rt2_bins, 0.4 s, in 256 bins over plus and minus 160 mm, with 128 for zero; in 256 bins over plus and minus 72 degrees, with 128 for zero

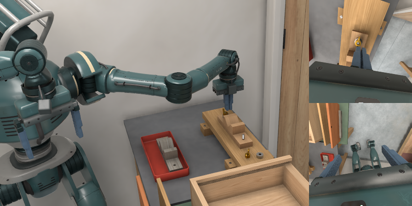R 416 -26 427, 0 0 -100, 0 -100 0, 110. L 211 714 140, -1 0 -100, 35 94 0, 3. Base. Camera 1158 -198 882, -75 46 -47, 56 82 -11

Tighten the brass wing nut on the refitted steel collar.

0 128 128 128 128 128 128 0 119 123 125 128 128 133 179 128 128 128
